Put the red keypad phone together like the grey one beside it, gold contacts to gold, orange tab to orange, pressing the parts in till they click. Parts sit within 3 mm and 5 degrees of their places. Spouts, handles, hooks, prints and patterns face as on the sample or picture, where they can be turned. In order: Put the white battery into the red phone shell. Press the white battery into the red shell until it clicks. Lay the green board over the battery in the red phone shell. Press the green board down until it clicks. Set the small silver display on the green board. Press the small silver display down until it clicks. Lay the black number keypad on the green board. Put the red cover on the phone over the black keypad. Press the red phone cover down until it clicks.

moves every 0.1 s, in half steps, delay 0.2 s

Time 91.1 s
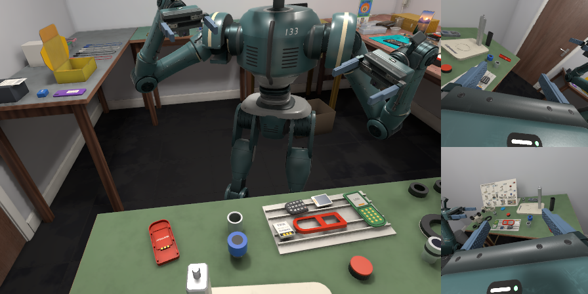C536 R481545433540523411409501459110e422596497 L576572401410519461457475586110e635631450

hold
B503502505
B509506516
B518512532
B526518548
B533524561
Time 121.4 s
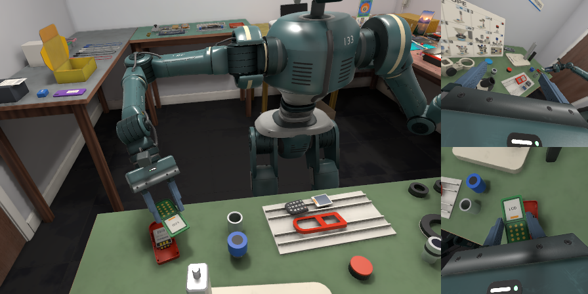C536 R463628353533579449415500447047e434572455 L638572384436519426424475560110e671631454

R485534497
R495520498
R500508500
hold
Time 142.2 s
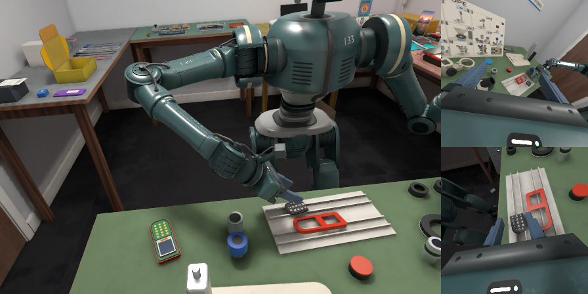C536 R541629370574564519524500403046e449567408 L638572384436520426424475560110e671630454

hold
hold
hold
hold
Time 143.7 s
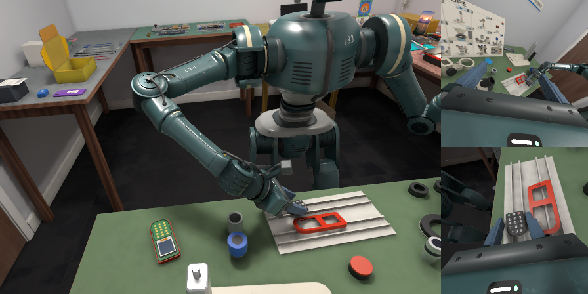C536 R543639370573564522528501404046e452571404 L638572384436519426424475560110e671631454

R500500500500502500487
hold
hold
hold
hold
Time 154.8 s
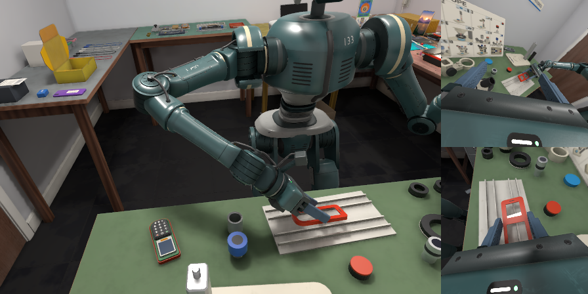C536 R551630357578562494513475404053e453570402 L638572384436519426424475560110e671631454

R412458495509536500500e453480580
R409470494508536498500e459496581
R407478495506536499500e462506586
R407484495506536499500
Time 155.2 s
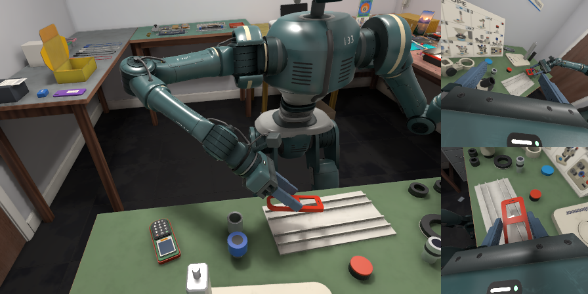C536 R535619356575563479489480403053e444564416 L638572384436519426424475560110e671631454

R409488494508536498500
R409494494508536498500
R406496493507536496500
R407500495505536497500
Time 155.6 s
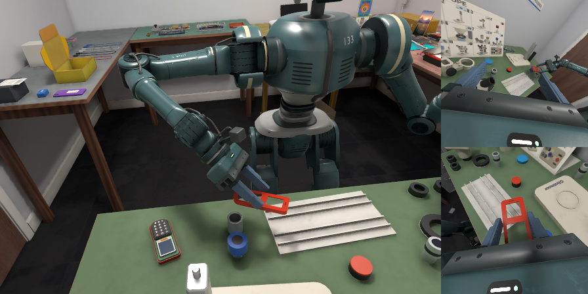C536 R516616354568563463464485408053e437567434 L638572384436519426424475560110e671631454

R406504493505538497500
R406506493507538496500
R405510494507536496500e500520553
R406516496504536495500e502518547
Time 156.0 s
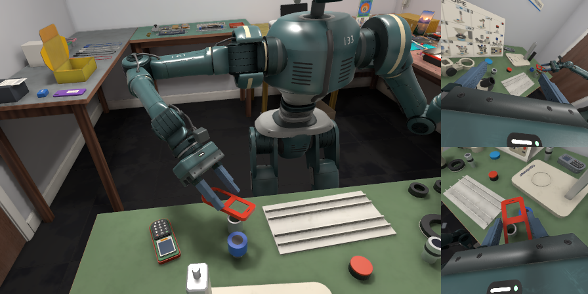C536 R496616353558564449441490420053e434571448 L638572384436519426424475560110e671631454

R407522495504536495500e502514540
R407530495506538494500e503510530
R409536494504536495500e503510526
R412548495502534496500
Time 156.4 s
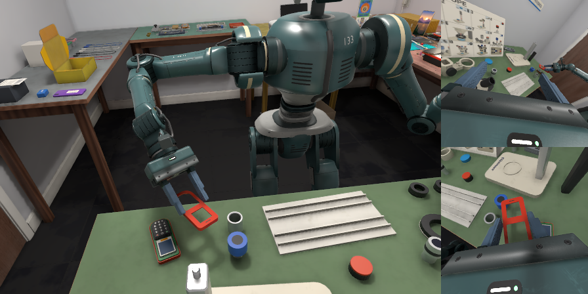C536 R477620352546564438422495438053e435574458 L638572384436519426424475560110e671631454

R425558497502530496500
R448558497502522496500
R471550498501512497500
R487534498
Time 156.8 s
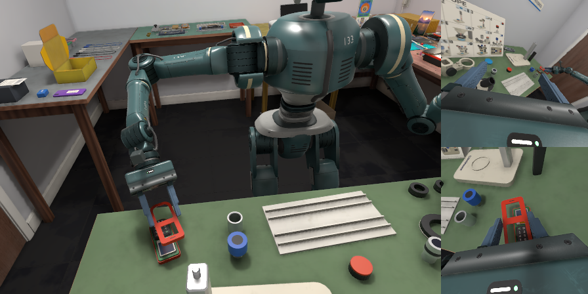C536 R460630351532564430409500458053e435576462 L638572384436519426424475560110e671631454

R496518500
R500506500
hold
hold
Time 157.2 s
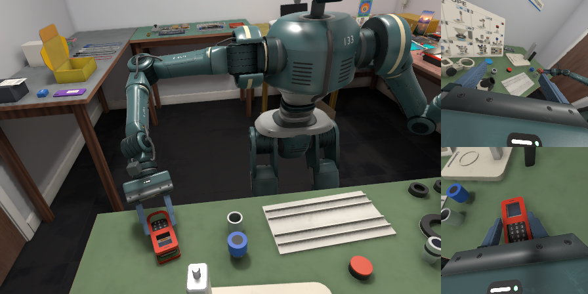C536 R458636351531564430408501461053e435575460 L638572384436519426424475560110e671631454

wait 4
R503506494
R506512487501502502500
R505514488
R502510492
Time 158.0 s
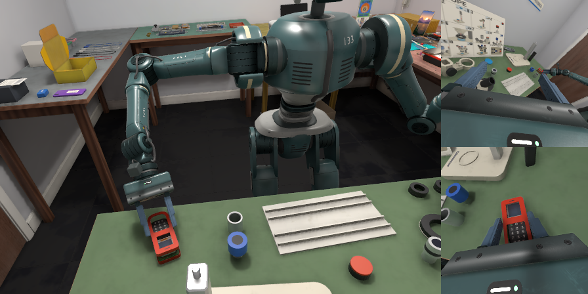C536 R458637350531564430408500460053e435575459 L638572384436519426424475560110e671631454

R499510498e499492489
R499508498e499490494
R500506500
R500504500500500500510
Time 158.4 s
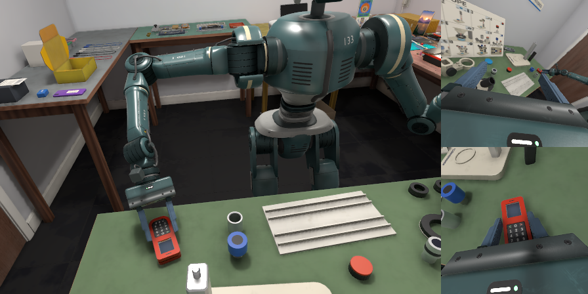C536 R459639349530565430408500461053e434573456 L638572384436519426424475560110e671631454

R500504500500500500506
hold
R500498500
hold
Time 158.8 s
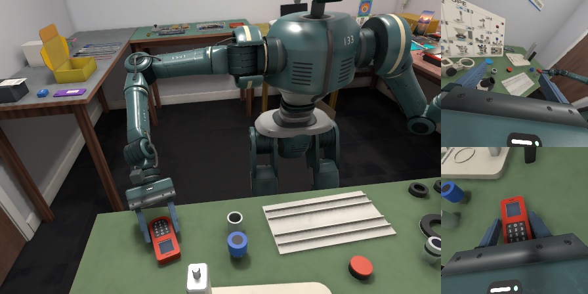C536 R459640349530564430408500461059e434573455 L638572384436520426424475560110e671631454

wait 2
R500492500
R500486500500500500461
R504488495
R507496492
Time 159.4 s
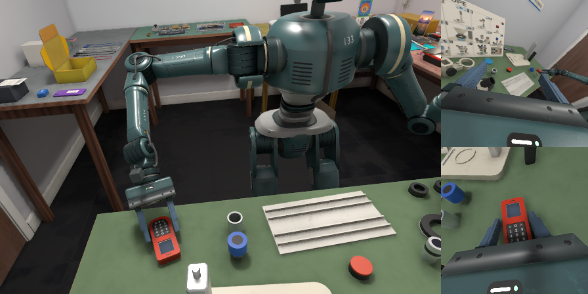C536 R459638349530564429408500461059e434573456 L638572384436519426424475560110e671631454

hold
hold
R499502498
R499506498
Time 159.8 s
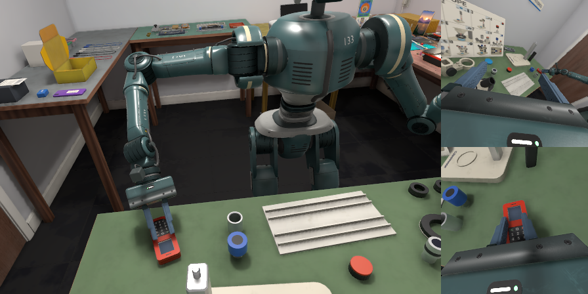C536 R460638348530564430408500461025e434573455 L638572384436519426424475560110e671631454

R500508500
R500510500
R500512500
R498516501
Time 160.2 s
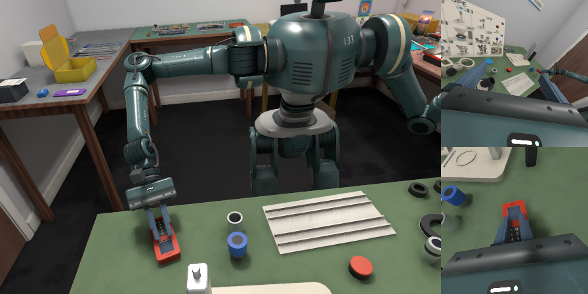C536 R460638347530564429408500461020e434572454 L638572384436519426424475560110e671631454

R499518503
R500522504
R499526503
R499530503
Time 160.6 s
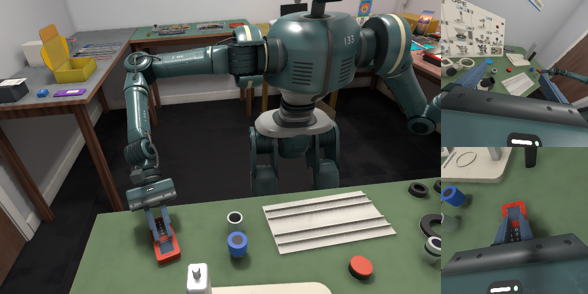C536 R460639347530563428408500461020e434572454 L638572384436519426424475560110e671631454

R498534505
R498536508
R498538508
hold
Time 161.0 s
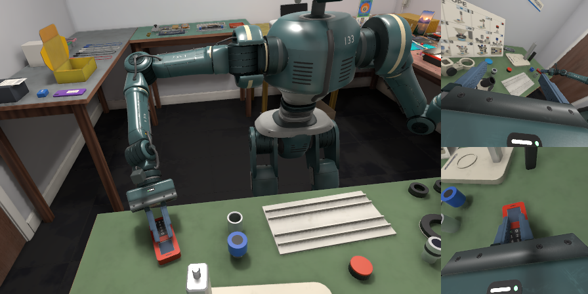C536 R460639346530562427408499461020e434573453 L638572385436519426424475560110e671631454

hold
R498518508
R498498508
R498486504
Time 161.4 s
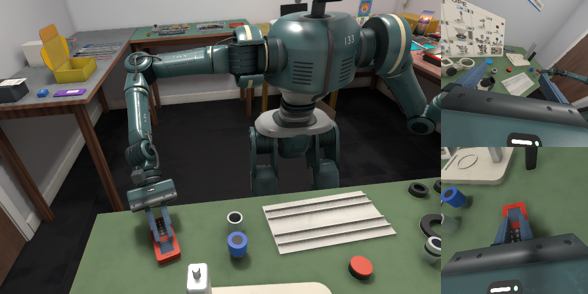C536 R460639346530561427408499461020e434573453 L638572385436519426424475560110e671631454

R497472499504498502540
R499456503501500502540
R497444506500500500540
R492432518500500500540
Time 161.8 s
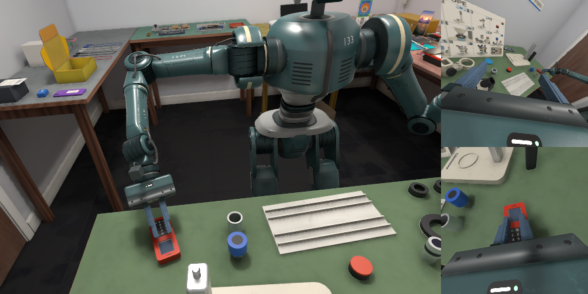C536 R459635347530565430408500461025e434572455 L638572384436519426424475560110e671631454

R486424531500500500540
R487430537500500500532
R488442535
R491460524
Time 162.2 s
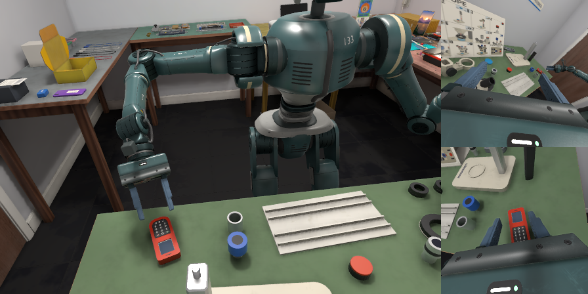C536 R457621352529565430408500461061e435572463 L638572384436519426424475560110e671631454

R493474516
hold
hold
hold
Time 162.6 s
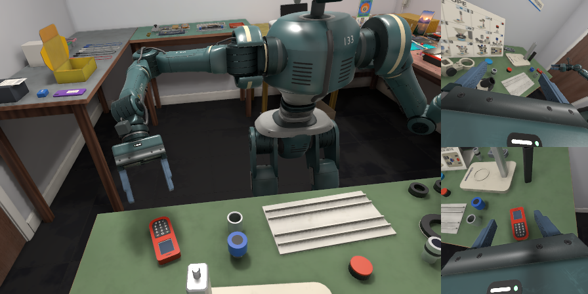C536 R455613357529565430408500461079e436573470 L638572384436519426424475560110e671631454

hold
R500500500
hold
hold
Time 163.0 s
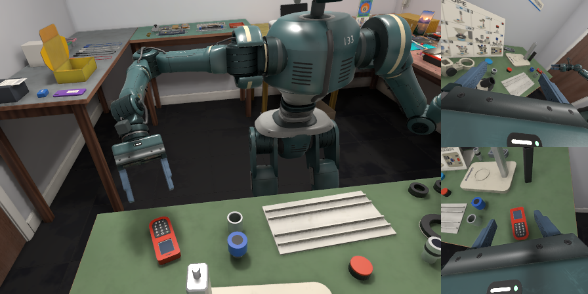C536 R456613357530565430408500461079e436573470 L638572384436519426424475560110e671631454

hold
hold
hold
hold
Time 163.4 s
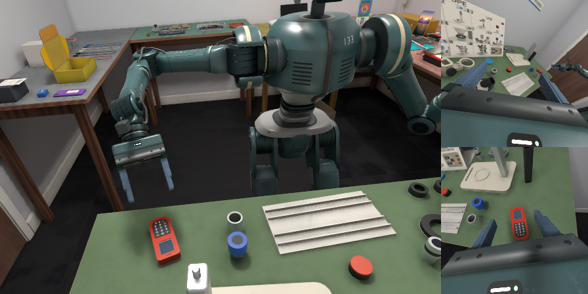C536 R456613357530565430408500461079e436573470 L638572384436519426424475560110e671631454

done
